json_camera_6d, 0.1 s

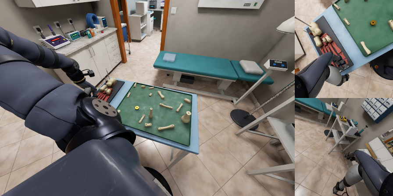R 570 390 59, 0 67 74, 87 -37 33, 96, tips 15 -12 123, 21 106 124, 4 106 125, -13 107 122, -28 104 102. L -345 25 597, -9 98 18, -23 15 -96, 20, tips 15 -30 124, 24 -64 125, 6 -64 125, -10 -40 66, -21 -39 59. Base. Head 51 48. Camera 591, 0 -67 -74
{"right": {"position": [0.570, 0.390, 0.059], "rotation": [-0.493, -0.645, 0.584, 0.870, -0.365, 0.332], "gripper": 0.096, "thumb": [0.015, -0.012, 0.123], "index": [0.021, 0.106, 0.124], "middle": [0.004, 0.106, 0.125], "ring": [-0.013, 0.107, 0.122], "little": [-0.028, 0.104, 0.102]}, "left": {"position": [-0.345, 0.025, 0.597], "rotation": [0.971, 0.122, -0.208, -0.225, 0.153, -0.962], "gripper": 0.020, "thumb": [0.015, -0.030, 0.124], "index": [0.024, -0.064, 0.125], "middle": [0.006, -0.064, 0.125], "ring": [-0.010, -0.040, 0.066], "little": [-0.021, -0.039, 0.059]}, "base": [0.000, 0.000, 0.000], "head": [0.884, 0.831]}

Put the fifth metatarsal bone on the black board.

{"right": {"position": [0.570, 0.390, 0.059], "rotation": [-0.495, -0.645, 0.583, 0.869, -0.367, 0.332], "gripper": 0.096, "thumb": [0.015, -0.012, 0.123], "index": [0.021, 0.106, 0.124], "middle": [0.004, 0.106, 0.125], "ring": [-0.013, 0.107, 0.122], "little": [-0.028, 0.104, 0.102]}, "left": {"position": [-0.328, 0.040, 0.594], "rotation": [0.862, 0.224, -0.454, -0.486, 0.113, -0.867], "gripper": 0.019, "thumb": [0.015, -0.030, 0.124], "index": [0.023, -0.064, 0.125], "middle": [0.006, -0.064, 0.125], "ring": [-0.010, -0.040, 0.065], "little": [-0.021, -0.039, 0.060]}, "base": [0.000, 0.000, 0.000], "head": [0.882, 0.831]}
